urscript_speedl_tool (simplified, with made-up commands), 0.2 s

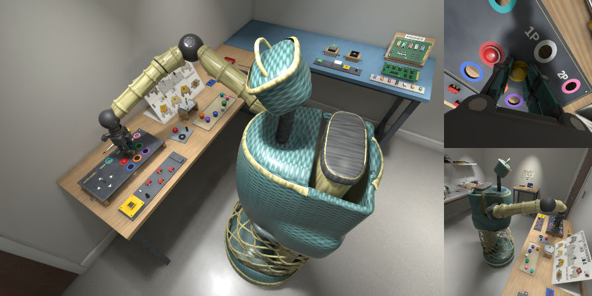R -532 910 709, 0 100 0, 4 0 100, 30. Base. Camera 980, -4 79 61, 100 5 0

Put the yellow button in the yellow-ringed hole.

speedl(in_tool([-0.004, 0.003, -0.002, 0.00, 0.00, 0.00]), a=5)
rq_move(152)
set_base([0.000, 0.000, 0.00])
